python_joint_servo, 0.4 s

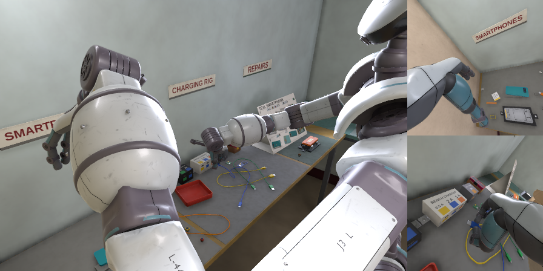R joints 55 44 -67 99 31 -115 135, 615 -329 69, 1 -5 -100, 0 -100 5, 3, tips 24 41 133, 27 73 135, 9 56 79. L joints 68 70 -36 117 63 -91 45, 621 414 488, -1 0 -100, -99 -17 1, 119, tips 22 14 152, 30 -130 154, 6 -130 154. Torso joints 557. Base. Camera 137 771 825, 41 -80 -44, -89 -46 0
right.servo_j([0.965, 0.763, -1.170, 1.725, 0.542, -2.007, 2.362])
right.gripper.move(0.003)
right.move_thumb(0.024, 0.041, 0.133)
right.move_index(0.027, 0.073, 0.135)
right.move_middle(0.009, 0.056, 0.079)
left.servo_j([1.183, 1.221, -0.627, 2.035, 1.105, -1.587, 0.782])
left.gripper.move(0.119)
left.move_thumb(0.022, 0.014, 0.152)
left.move_index(0.030, -0.130, 0.154)
left.move_middle(0.006, -0.130, 0.154)
torso.move(0.557)
base.move(0.000, 0.000, 0.000)

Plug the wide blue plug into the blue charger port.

right.servo_j([1.080, 0.731, -1.290, 1.558, 0.770, -2.010, 2.642])
right.gripper.move(0.000)
right.move_thumb(0.025, 0.051, 0.129)
right.move_index(0.029, 0.064, 0.130)
left.servo_j([1.182, 1.222, -0.627, 2.034, 1.106, -1.585, 0.782])
